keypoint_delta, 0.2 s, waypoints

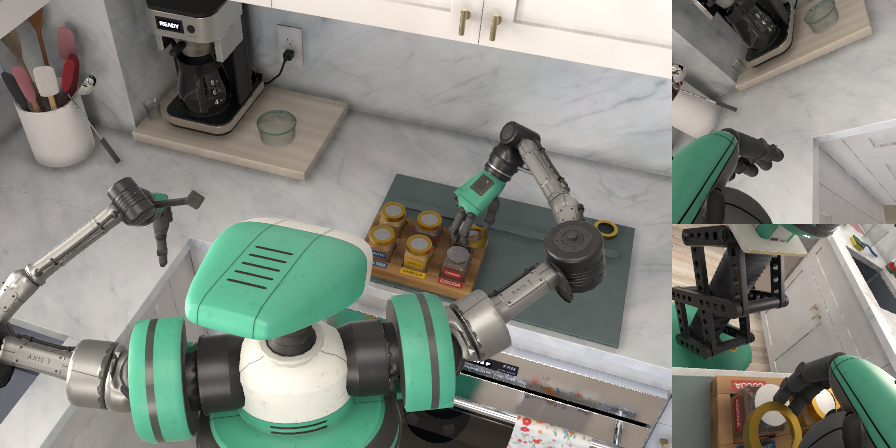R 272 1133 1118, 0 100 1, -83 0 -56, 48, tips 15 15 124, 24 79 125, 6 78 125, -10 42 57, -22 41 52. L -349 1037 1019, 0 100 0, 11 0 -99, 96, tips 15 12 123, 21 -106 124, 4 -106 125, -13 -107 122, -28 -104 102. Base. Camera 1258, -1 70 71, 100 2 0

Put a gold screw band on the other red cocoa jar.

R471502483481501496515500501t501508499i499495500m500497500r500500500l501499500 L500500500 B500500500
